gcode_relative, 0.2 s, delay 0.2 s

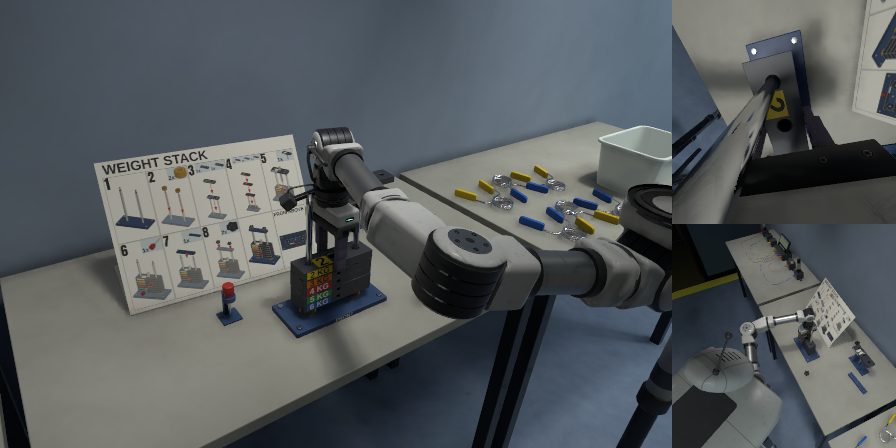R 755 44 120, -3 2 -100, 88 -47 -3, 50. Base. Camera 396 773 652, 38 -79 -49, -89 -45 4

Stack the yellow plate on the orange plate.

G91 G1 X0.0 Y-0.1 Z0.8 A0.3 B0.1 C0.0 S68.0
